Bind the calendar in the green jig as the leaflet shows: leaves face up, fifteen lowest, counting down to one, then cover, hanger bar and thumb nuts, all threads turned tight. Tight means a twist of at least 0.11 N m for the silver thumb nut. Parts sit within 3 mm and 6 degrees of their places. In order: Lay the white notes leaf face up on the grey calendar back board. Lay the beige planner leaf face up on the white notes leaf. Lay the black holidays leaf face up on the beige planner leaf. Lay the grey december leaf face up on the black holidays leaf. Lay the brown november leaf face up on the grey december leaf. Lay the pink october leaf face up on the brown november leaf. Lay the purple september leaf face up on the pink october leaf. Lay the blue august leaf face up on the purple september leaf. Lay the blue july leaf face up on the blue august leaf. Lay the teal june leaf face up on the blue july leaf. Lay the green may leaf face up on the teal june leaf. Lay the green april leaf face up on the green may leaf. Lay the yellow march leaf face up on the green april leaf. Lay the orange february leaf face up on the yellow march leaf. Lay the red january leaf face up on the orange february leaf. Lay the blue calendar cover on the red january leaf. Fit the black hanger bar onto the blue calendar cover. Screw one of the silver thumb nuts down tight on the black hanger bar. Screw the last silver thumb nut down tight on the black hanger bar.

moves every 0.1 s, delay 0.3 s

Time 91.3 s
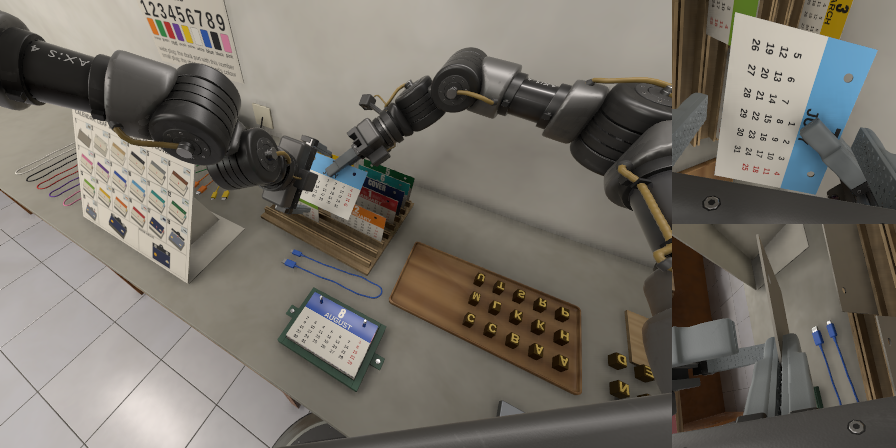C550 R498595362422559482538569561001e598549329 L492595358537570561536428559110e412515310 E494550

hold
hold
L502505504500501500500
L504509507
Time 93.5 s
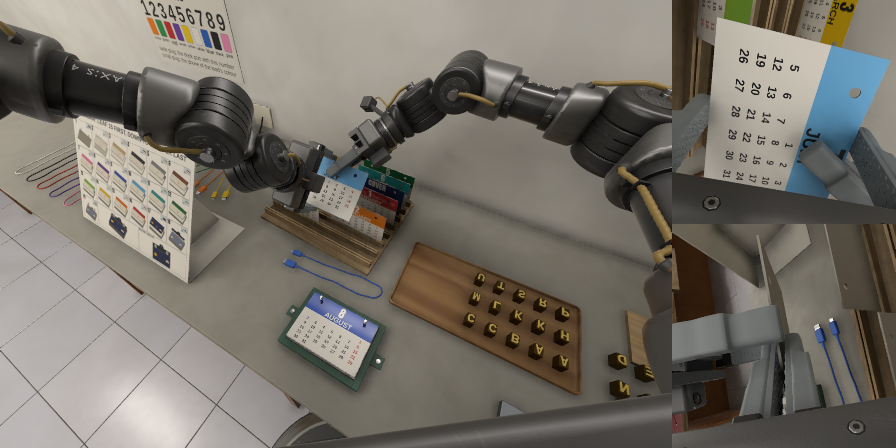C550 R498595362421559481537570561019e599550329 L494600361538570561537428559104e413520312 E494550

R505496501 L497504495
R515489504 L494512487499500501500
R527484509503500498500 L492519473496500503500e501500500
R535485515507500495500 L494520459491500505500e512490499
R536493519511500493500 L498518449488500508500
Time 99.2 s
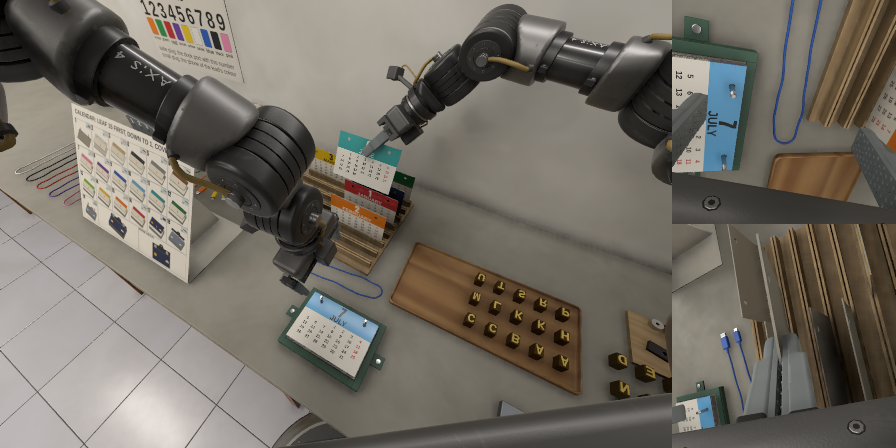C550 R515593377435576504550538578001e602537326 L494610324519593531547464580110e432507310 E494550

R474503479486499509500 L494469550518500489500
R476502480486500509500 L495471550518500490500
R480501483489499508500 L499484541513500493500
R485500487492499506500 L504498531508500495500e491516505
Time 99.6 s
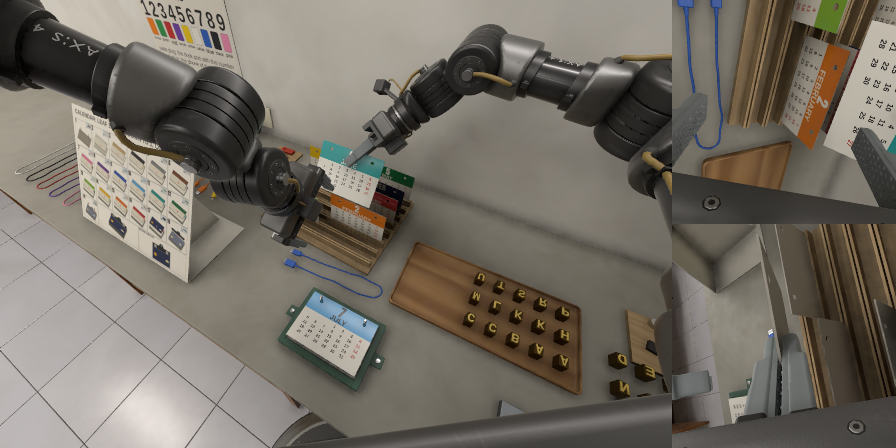C550 R505594368427568491544557570001e600543328 L491597344532580551541440568110e417508308 E494550

R491500492495500504500e499506501 L506506519
R495501495496500502500 L505507511502500499500
hold
hold
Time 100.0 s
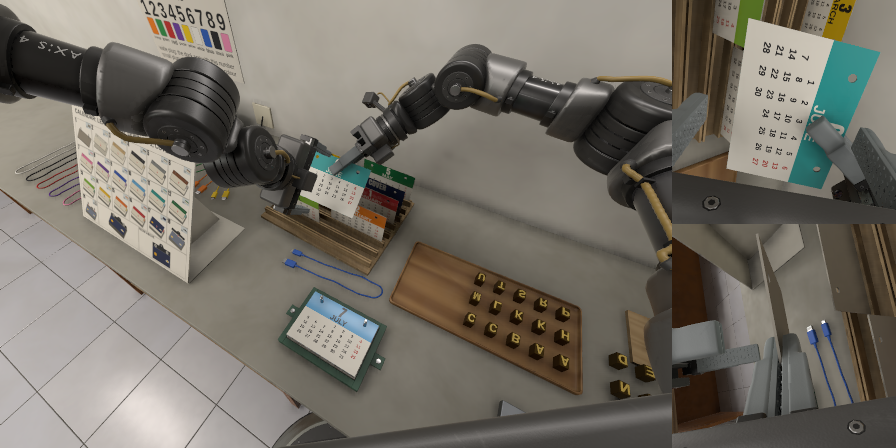C550 R499595363422560482538568562001e599549329 L492594357537570561536429560110e412513309 E494550

hold
hold
hold
L503504504
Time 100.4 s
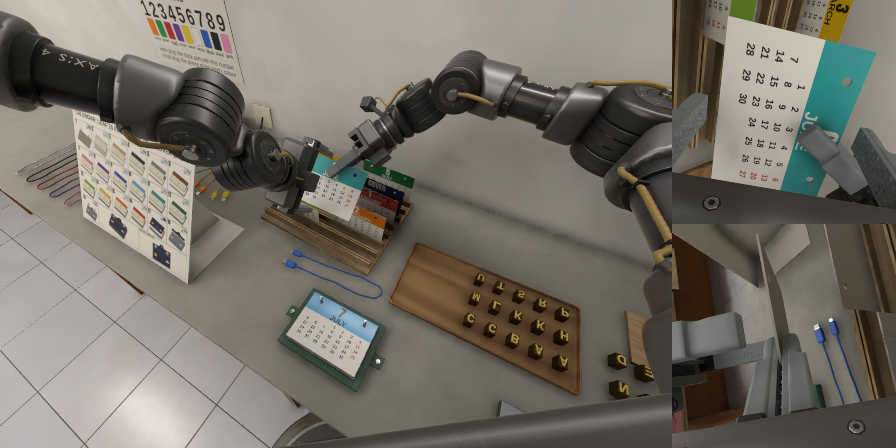C550 R498595362421559481538570561001e598549329 L492596358537569561536428559110e412515310 E494550

L505508507499500500500
L506510508
L504507506
L502504504
L501502502
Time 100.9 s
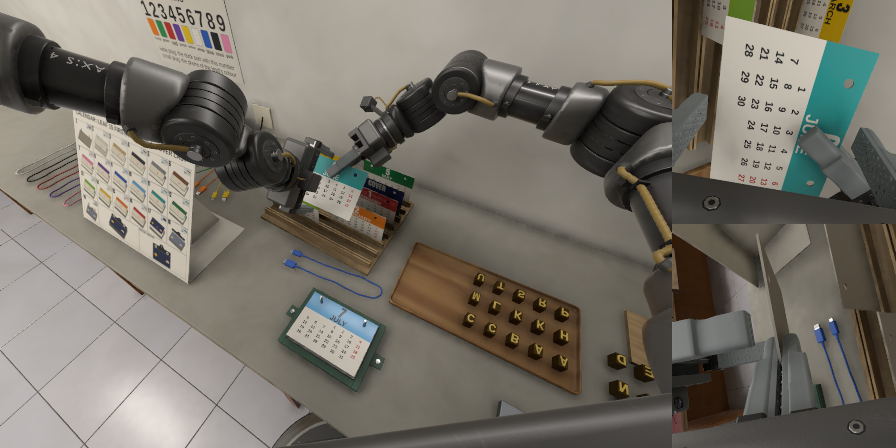C550 R498595362421559481538570561001e598549329 L494598360537570561536428560110e414517311 E494550

hold
hold
hold
L500500500500500500487
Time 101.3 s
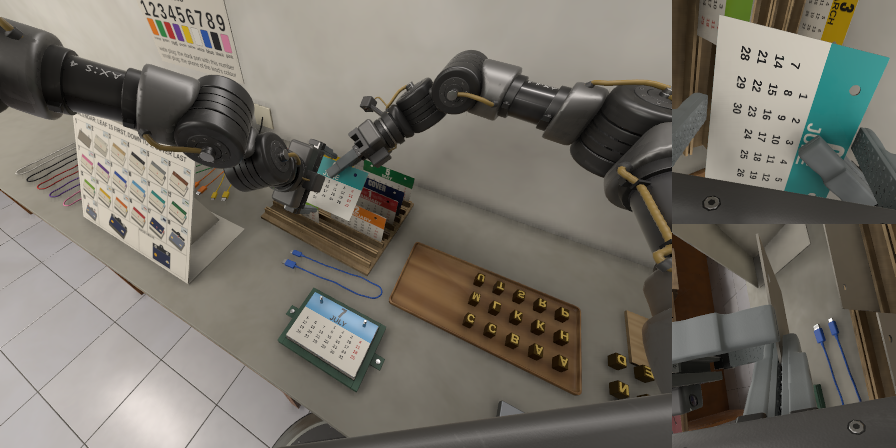C550 R498595362421559481538570561001e598549329 L494599361537570561536429560110e415519312 E494550

hold
hold
hold
hold
hold
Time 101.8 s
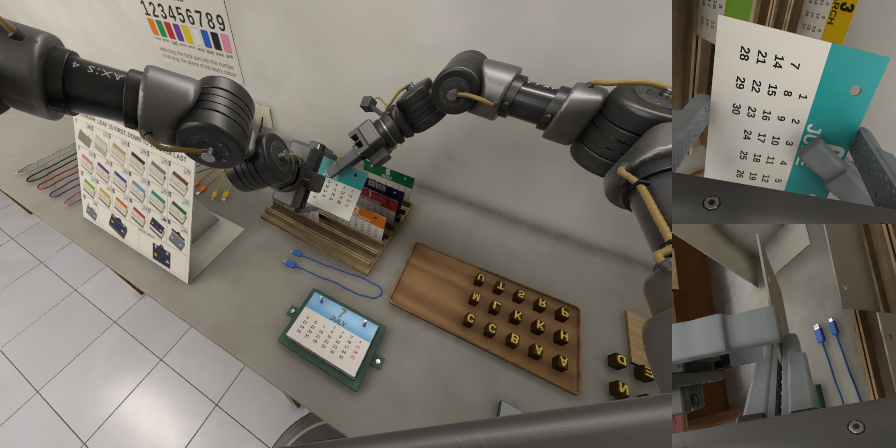C550 R498595362421559481538570561001e598549329 L495600361537570561536429560104e415519312 E494550

R500500499500500500519 L500500500500500500504
hold
hold
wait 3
R505496502 L498504495
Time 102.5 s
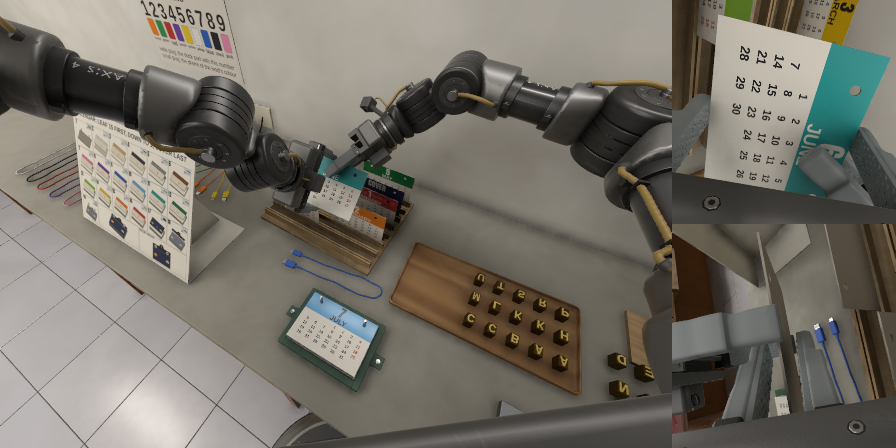C550 R498595362421559481538570561020e599550329 L495600361537570561536429560104e415519312 E494550

R515489504 L494512486499500500500
R527484510503500499500 L492519473496500502500
R537485516507500496500 L493520459492500505500e510493499
R539491523511501493500 L497518449488500508500
R534502525514501491500 L500515444485500510500
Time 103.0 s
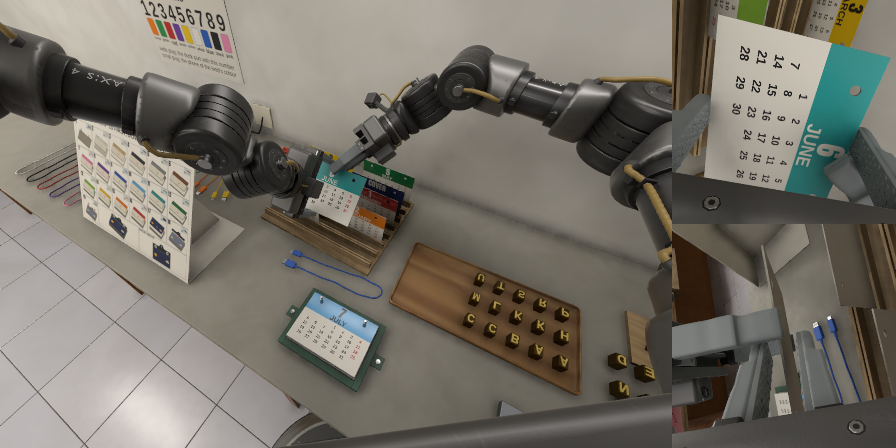C550 R503592364422559482538569562020e601547328 L493604356537571560536430561105e413520312 E494550

R527511527515501490500 L502513443483499511500
R524515528516500489500 L502512443483499511500e537481497
R523514528516501489500 L501512444483499510500e536484496
R523514528517501490500 L501512443483499510500e535487496
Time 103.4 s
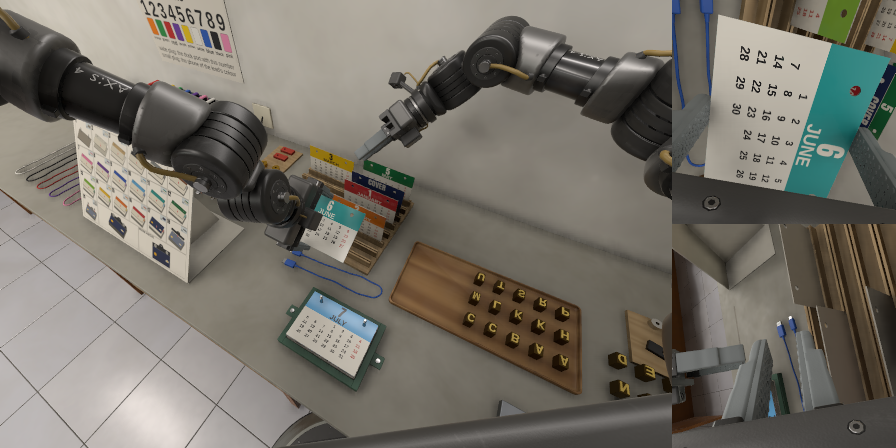C550 R516591374428569494545553572020e604539326 L492609336528585545544447573104e423514312 E494550

R524513527517501490500 L501511442483499510500
R524513528517501489500 L502511441483500511500
R524515528516501489500 L502512443483500510500
R523520528516501490500 L501515443483500510500
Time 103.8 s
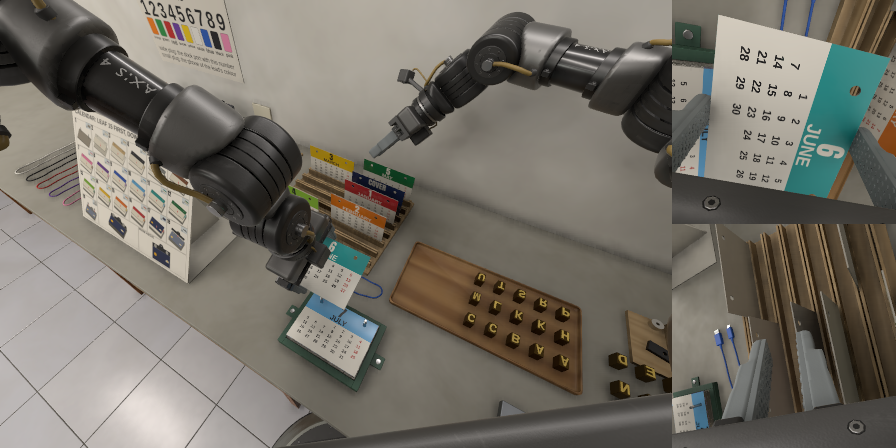C550 R526597385439578511551529581020e605536325 L492614314515595526548470583104e437509311 E494550

R520524523513501492500 L501518453485499508500e529512502
R513526515509501494500 L501521468490500506500e524516504
R506522507 L501520483495500503500
R501516502502500499500 L500515493498500501500
